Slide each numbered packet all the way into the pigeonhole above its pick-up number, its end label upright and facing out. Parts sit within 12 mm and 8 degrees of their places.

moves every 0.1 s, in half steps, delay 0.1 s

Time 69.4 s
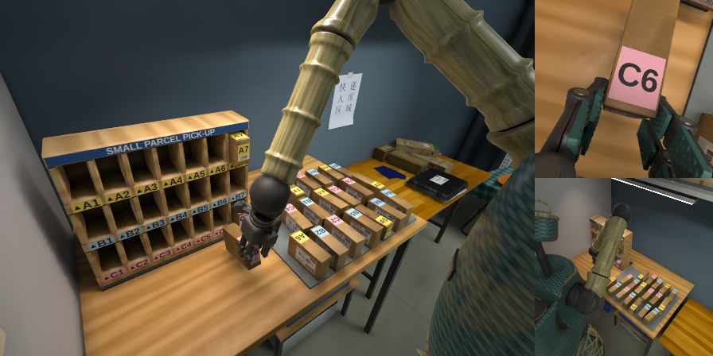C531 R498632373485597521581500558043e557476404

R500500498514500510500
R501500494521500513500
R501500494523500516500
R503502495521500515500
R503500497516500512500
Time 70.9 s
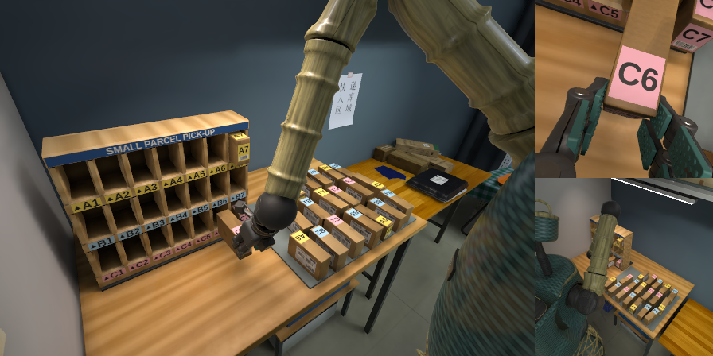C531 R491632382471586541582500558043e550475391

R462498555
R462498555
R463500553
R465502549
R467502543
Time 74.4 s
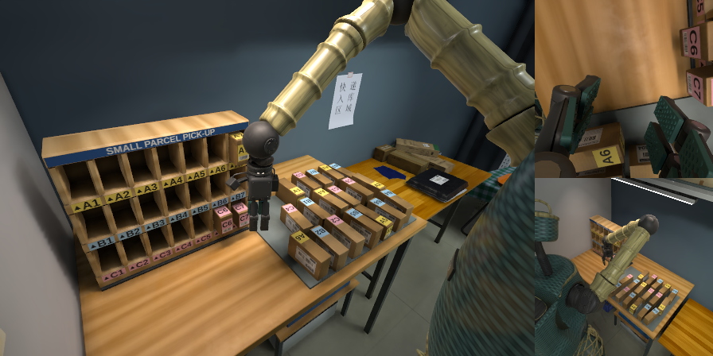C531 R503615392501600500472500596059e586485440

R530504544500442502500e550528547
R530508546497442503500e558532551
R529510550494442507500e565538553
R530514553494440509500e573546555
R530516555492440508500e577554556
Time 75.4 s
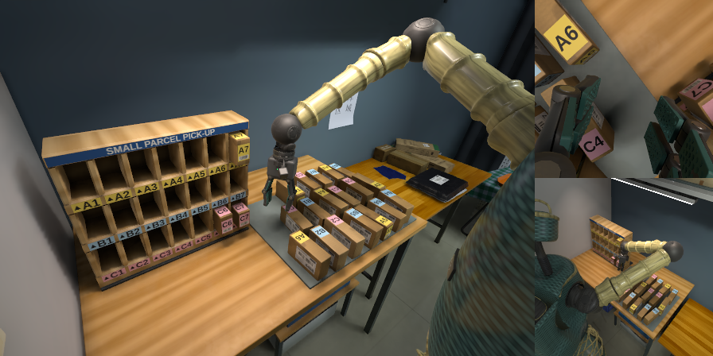C531 R518622420496599484403500523059e622511466

R523512557492440500500e536548521
R521508557494442501500
R519506558494442501500
R517506558494444499500
R512506544495456497500
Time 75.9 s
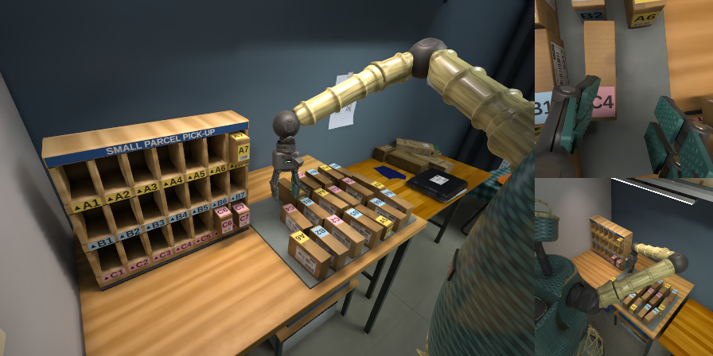C531 R524624436507597477405499469059e628520470

R507502529497470497500e499514504
R505500514
R501500504502496500500
R500500498
hold
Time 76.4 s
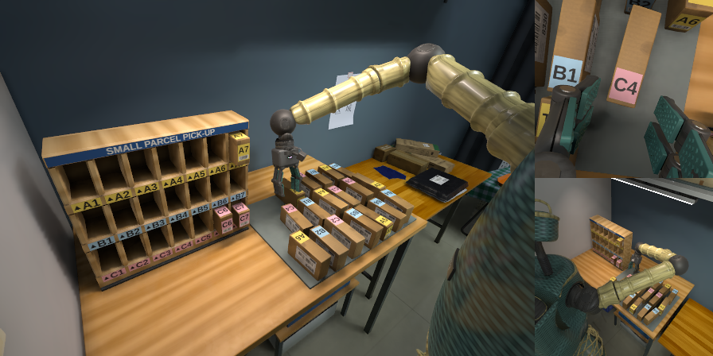C531 R526625442512597478412500452059e628522470

hold
R500502500
R498518500
R498536500
R498552500
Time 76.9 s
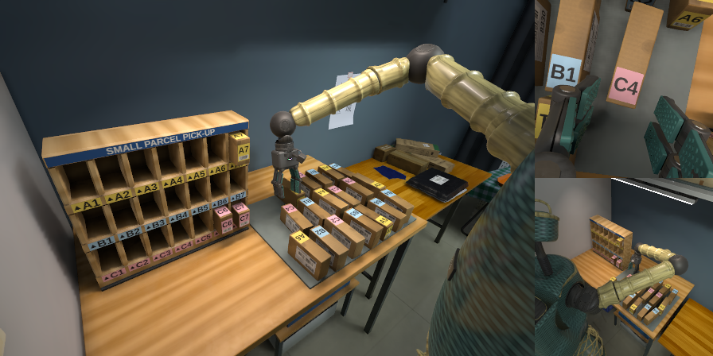C531 R525629442512597478412500452059e627524471

R500560500e485532504
R500564500
R500564500
R500556500
R500546498
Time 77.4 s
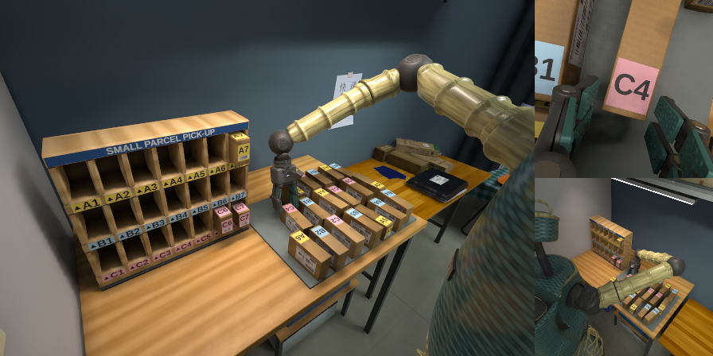C531 R525646443513597477412500452059e622531471

R500526498
hold
hold
R499498498500500500482
hold
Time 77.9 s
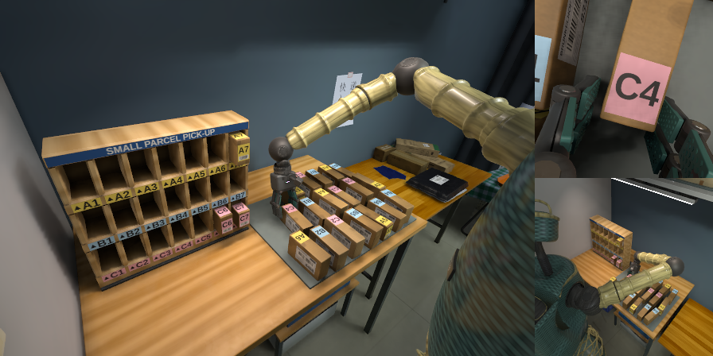C531 R525649442512597478412500452059e621532471

hold
R500498500
hold
hold
hold
R500476500e512494501
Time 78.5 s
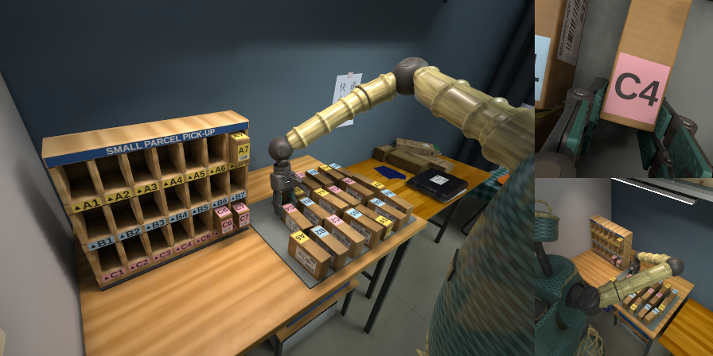C531 R525649442512597478412500452042e621532471

R500452500e518484500
R500426498e523472499
R499412496500502500500
R498406493500512500500
R497414485500524500500
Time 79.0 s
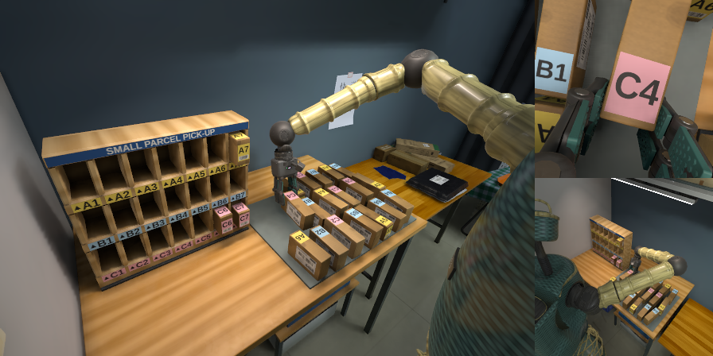C531 R525630442511597477411500455042e627524471

R494432472500540500500e524466494
R489450460500552498500e518472494
R489468454502556499500e510472492
R488478450502558500500e504472491
R487490445500558500500e496474491
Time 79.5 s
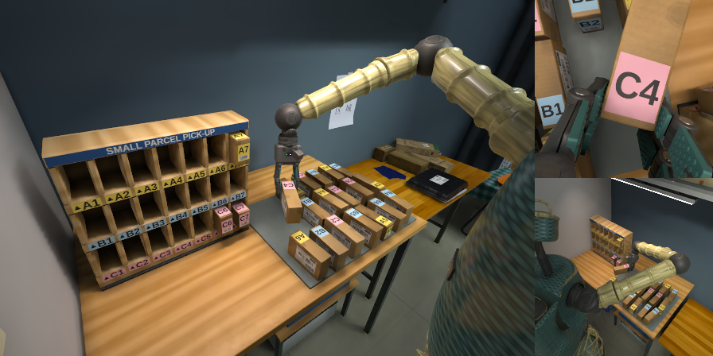C531 R523617432500597477400500500042e632515469

R485500443500558500500e486474490
R482512438500558500500e476476490
R481522434498558500500
R477526433498558501500
R474530430498558501500
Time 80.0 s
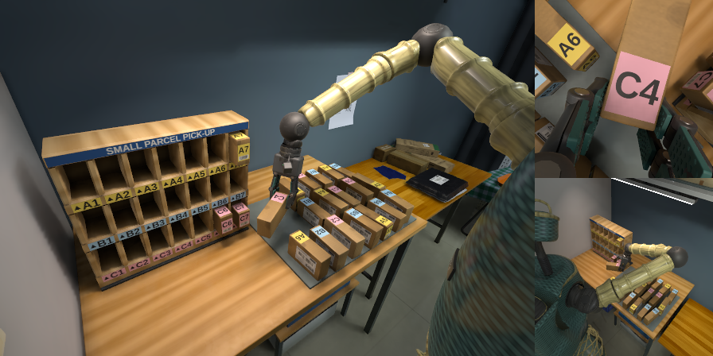C531 R518621415487597480415500553042e623507465

R472532429495558503500e430470473
R469532433495556503500e425472470
R469528439497552505500e423470463
R470524445497548505500
R470522445497546505500
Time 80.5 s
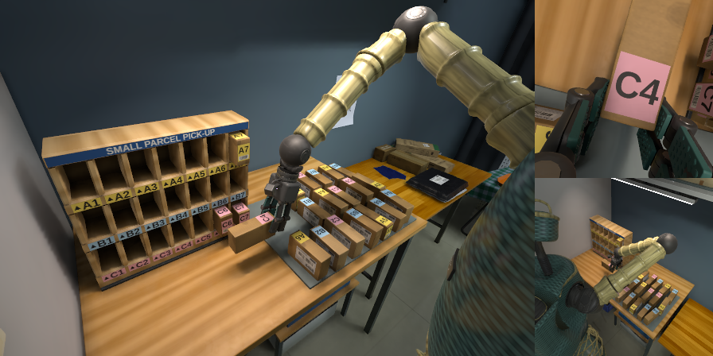C531 R510630398475596486451500587042e602498455

R467518449497544505500e436502476
R467518451499544506500e447526491
R466516453498548508500e447534491
R461514449498552508500e438538485
R454512444501554506500e429542481
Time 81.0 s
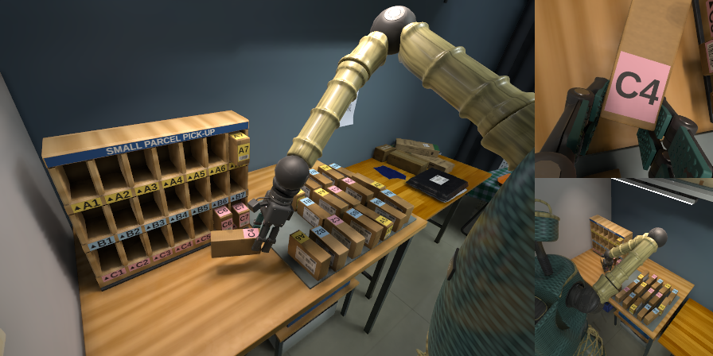C531 R500634384466594498493500600042e585503450

R450512443501558504500
R448510442499558504500
R446506444500558502500
R446502444500558500500
R442500443499558498500e417524437
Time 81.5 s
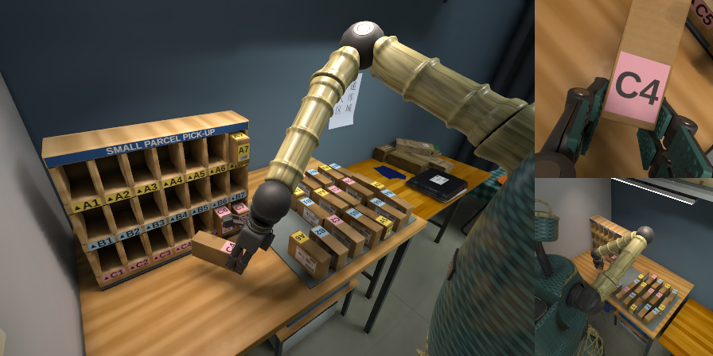C531 R486637368469594516546500589042e561511437

R441500445495556495500e426530441
R443500447494554492500e434528443
R453498456493544494500e450522453
R463496464495534497500e465518467
R478496478496520499500
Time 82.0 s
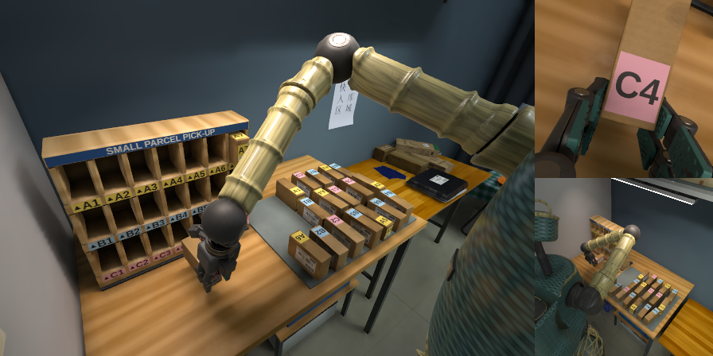C531 R472637355484596522581500558042e545518423

R491498494498508500500
hold
hold
R500500502
R488500516503498503500
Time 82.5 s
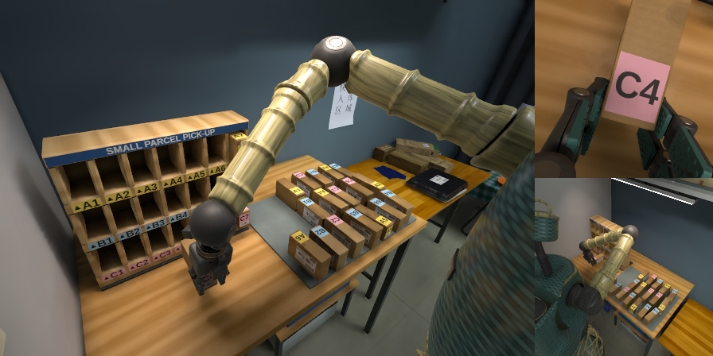C531 R471637355485596522582500557042e544519423

R476500531505498503500
R469500544504500501500e504504507
R465500549e509510514
R465500551e509510514
R465498551e509510514
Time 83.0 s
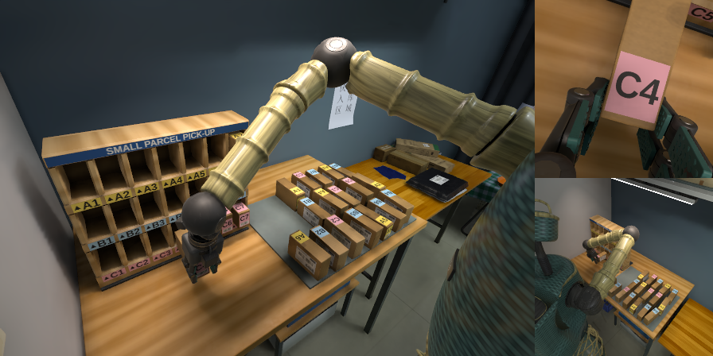C531 R463637366484596524582500557042e546520425

R463498553e509510514
R463500553e505512512
R465502551e505512512
R465504549e504514509
R469504544e502512507
